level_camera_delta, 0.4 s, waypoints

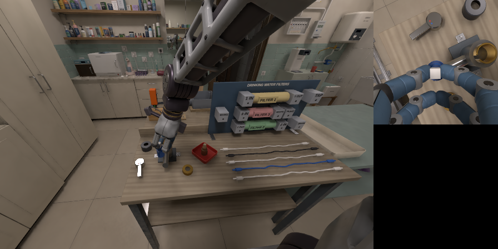R -87 327 341, -28 95 9, 31 0 95, 6, tips 18 -11 146, 18 11 146, -18 5 144, -18 -5 143. Camera 493, 0 56 83, 100 0 0

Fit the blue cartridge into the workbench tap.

R557484612500453502494t500517492i500476488m500483491r500517491
